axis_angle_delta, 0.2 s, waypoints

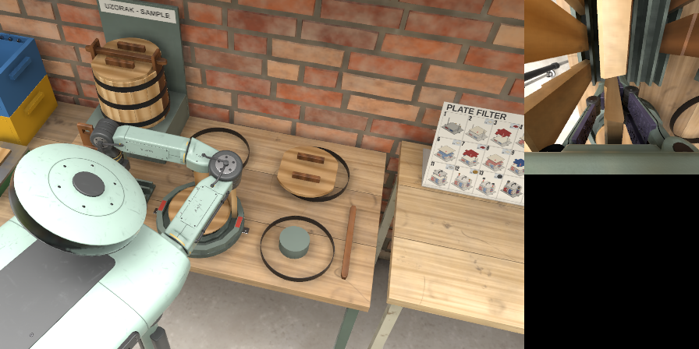R 456 356 141, -1 0 -100, 93 36 0, 14. Base. Camera -174 -586 1423, 56 36 -75, 57 -82 3

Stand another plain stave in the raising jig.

position: 0.0 0.0 4.0; rotation: 0.10 0.04 -0.99 0.3; gripper: 0.0
base: 0.0 0.0 0.0
